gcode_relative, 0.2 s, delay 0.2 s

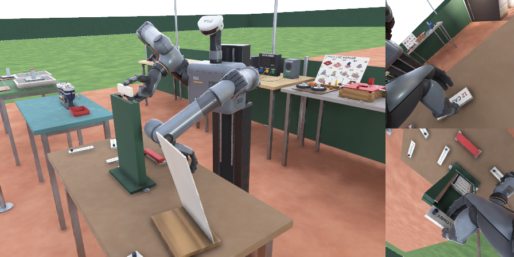R 629 -7 376, 96 -29 0, 0 -1 -100, 27, tips 17 25 123, 26 69 124, 6 69 124, -14 42 56. L 545 192 52, -1 -1 -100, 95 -30 -1, 44, tips 16 -16 124, 26 -77 125, 6 -77 125, -13 -40 67. Base. Camera 1345 895 612, -73 -60 -34, -63 78 -3

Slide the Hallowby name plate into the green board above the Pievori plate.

T1 G91 G1 X0.5 Y0.0 Z-9.3 A0.0 B0.0 C0.0 S12.3
